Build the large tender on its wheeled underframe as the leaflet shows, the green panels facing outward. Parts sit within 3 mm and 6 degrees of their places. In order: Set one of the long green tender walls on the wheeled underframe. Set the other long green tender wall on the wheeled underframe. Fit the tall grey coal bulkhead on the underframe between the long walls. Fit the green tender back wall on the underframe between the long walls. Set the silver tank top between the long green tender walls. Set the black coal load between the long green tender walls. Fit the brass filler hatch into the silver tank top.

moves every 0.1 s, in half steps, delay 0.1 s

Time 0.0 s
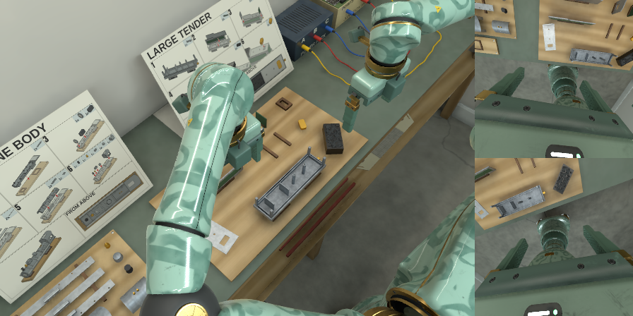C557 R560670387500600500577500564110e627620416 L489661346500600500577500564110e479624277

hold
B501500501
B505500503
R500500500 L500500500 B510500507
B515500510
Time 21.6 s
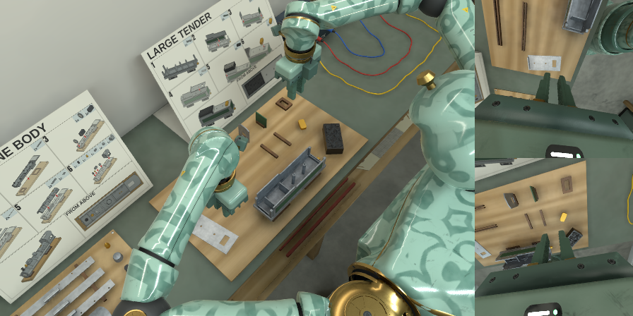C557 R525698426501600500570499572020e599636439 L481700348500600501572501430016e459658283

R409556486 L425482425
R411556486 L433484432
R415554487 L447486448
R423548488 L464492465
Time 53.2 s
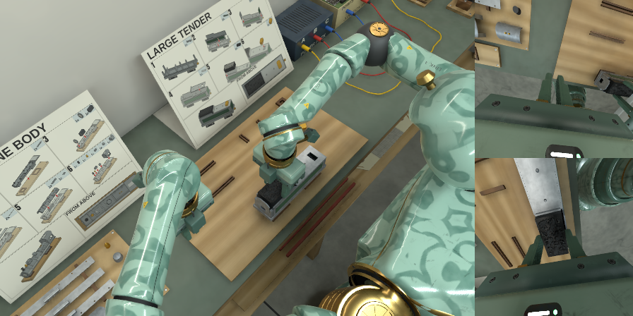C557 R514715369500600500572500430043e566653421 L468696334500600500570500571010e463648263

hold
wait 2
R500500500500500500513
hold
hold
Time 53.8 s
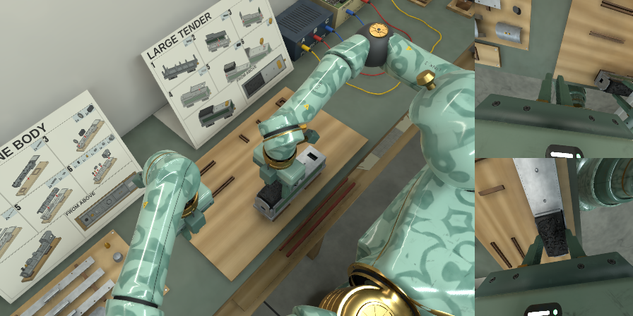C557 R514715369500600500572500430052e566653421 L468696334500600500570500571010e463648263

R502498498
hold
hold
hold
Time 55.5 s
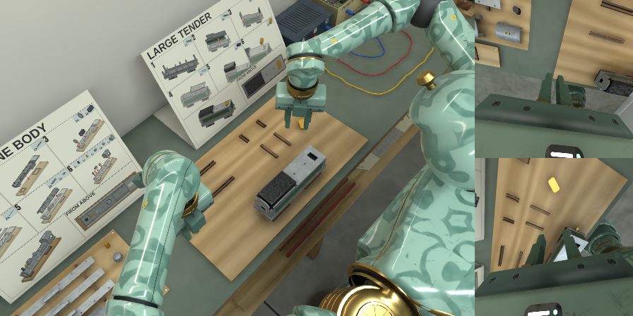C557 R529708412499600500600501493034e595643439 L468696334500600500570500571010e463648263

R532530590502456498500
R527554571502464498500
R517574542500480500500
R507582517502492500500
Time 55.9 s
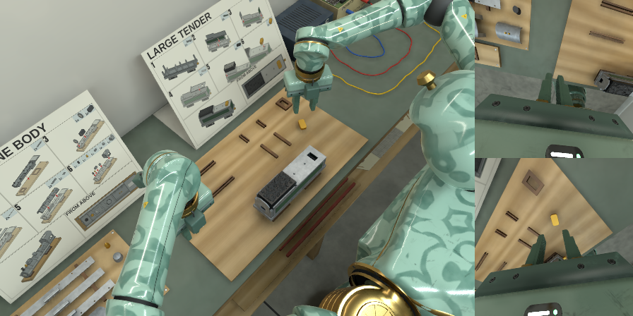C557 R535716430500600500598500522034e605646443 L468696334500600500570500571010e463648263

R502568502
R500546498
R500522498
hold
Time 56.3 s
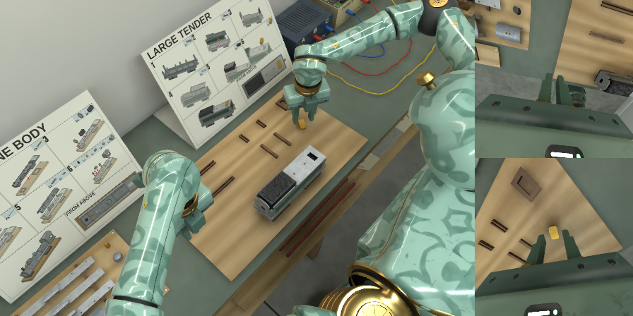C557 R535729431500600500597499523034e604653443 L468696334500600500570500571010e463648263

hold
hold
R500510500498500502500
R500520500
R502520500
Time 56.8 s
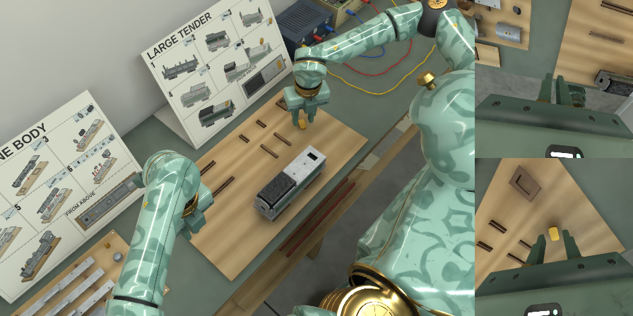C557 R535730431499600500597501523034e604654443 L468696334500600500570500571010e463648263

R502512500
R500506498
R500504500
R500502500
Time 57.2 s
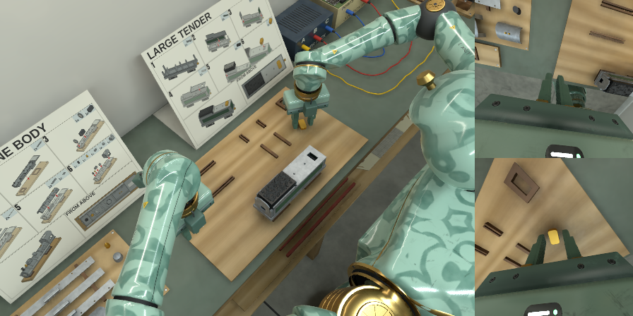C557 R535733431499600500597501523034e604656444 L468696334500600500570500571010e463648263

hold
R502500498500500500466
hold
hold
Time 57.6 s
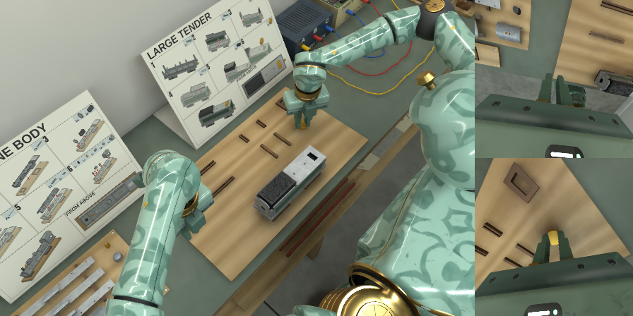C557 R535733431499600500597501523017e604656443 L468696334500600500570500571010e463648263

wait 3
R500474500
R500444498
R500418488500496500500
R503412469500488500500
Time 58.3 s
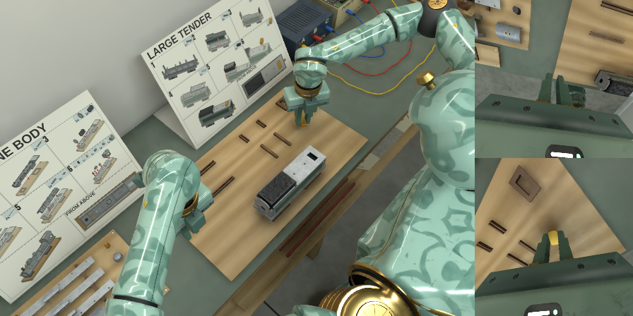C557 R535728431499600500597501523017e605653444 L468696334500600500570500571010e463648263

R505432441500474500500
R504460412500462500500
R506480398500456498500
R506486394500454498500
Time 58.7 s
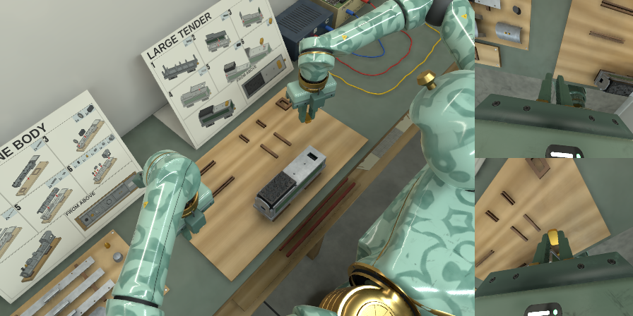C557 R536715419499600500592501539017e604645442 L468696334500600500570500571010e463648263

R506490400500456500500
R506496410500460500500
R504504435498472500500
R502512459498484498500
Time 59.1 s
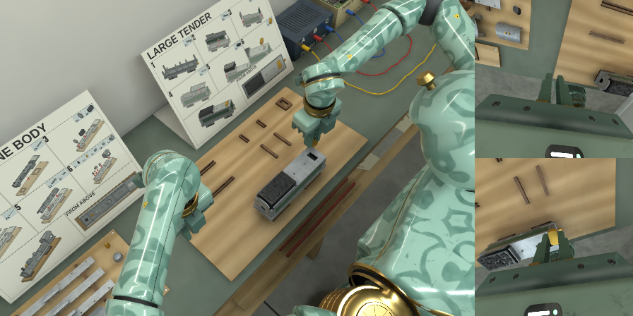C557 R537713399500600501575500566017e596642439 L468696334500600500570500571010e463648263

R501510482498492500500
hold
hold
R502502500
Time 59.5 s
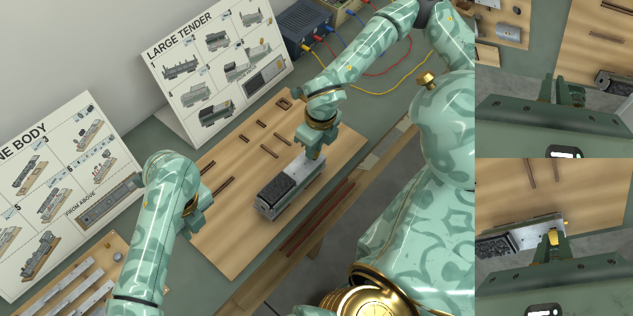C557 R537715393500600500570500572017e593643438 L468696334500600500570500571010e463648263

R502508500500500498500
R502508500
R500506500
R500506500
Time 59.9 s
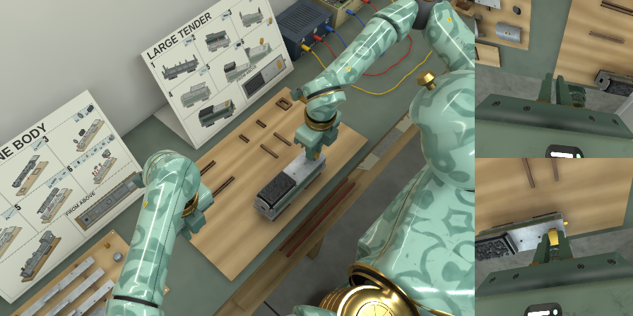C557 R538716393501600500570500572017e593644438 L468696334500600500570500571010e463648263

R500506500
R502506500
R502504500
hold
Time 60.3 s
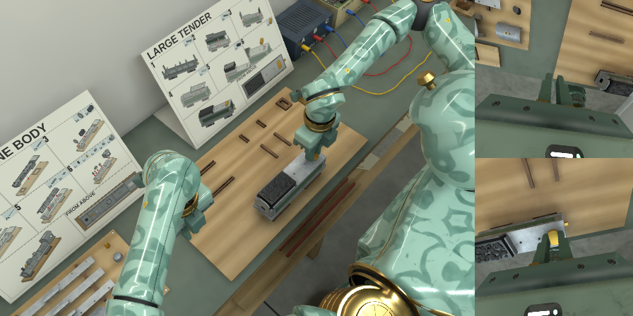C557 R537717394501600500570500572017e593645438 L468696334500600500570500571010e463648263

hold
hold
R500500500500500500513
hold
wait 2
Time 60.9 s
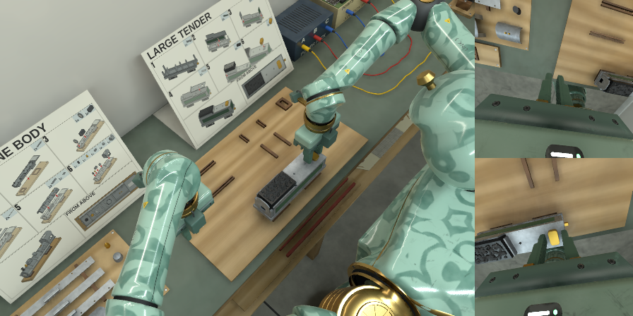C557 R537718394501600500570500572030e593645438 L468696334500600500570500571010e463648263

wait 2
R502488498
R502470498
R500452500
R500436500
R500424500
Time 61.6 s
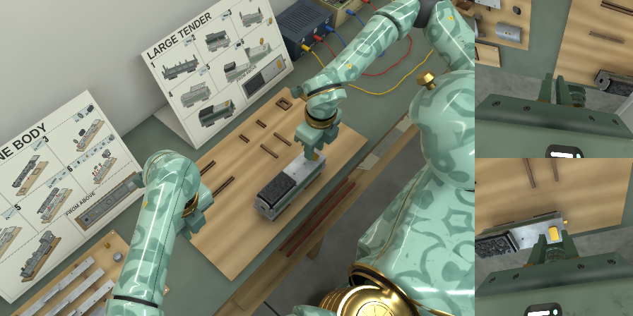C557 R537712393500600500570500572030e594642438 L468696334500600500570500571010e463648263

R500414500
R500414500
R502422498
R500438498
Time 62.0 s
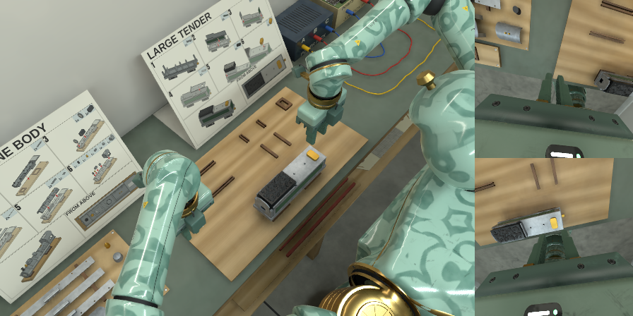C557 R537695394500600500570500572030e596632436 L468696334500600500570500571010e463648263

R500456500
R502474500
hold
R502496500
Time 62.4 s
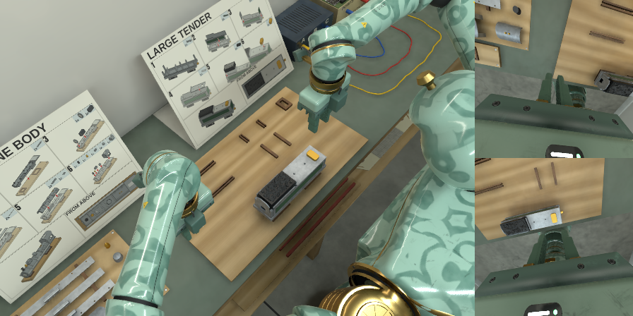C557 R537685393501600500570500572030e598627434 L468696334500600500570500571010e463648263

hold
hold
hold
hold
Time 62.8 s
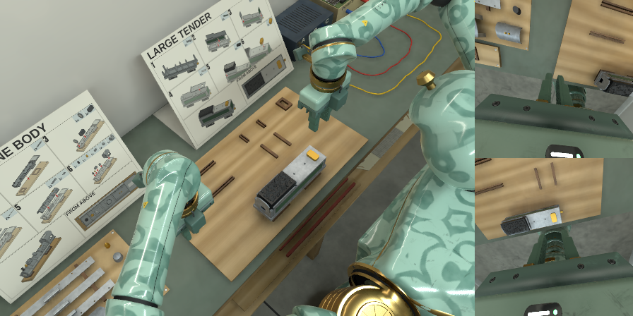C557 R538685393501600500570500572030e598627434 L468696334500600500570500571010e463648263

hold
hold
hold
hold
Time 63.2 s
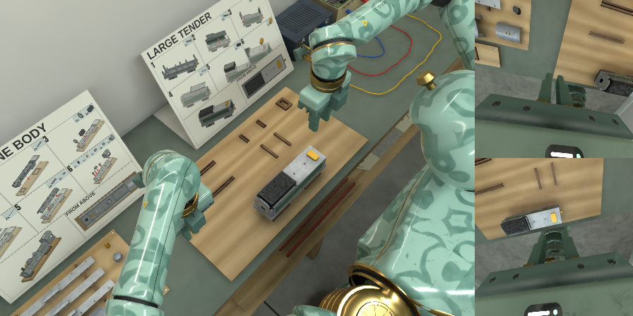C557 R538685393501600500570500572030e598627434 L468696334500600500570500571010e463648263

done
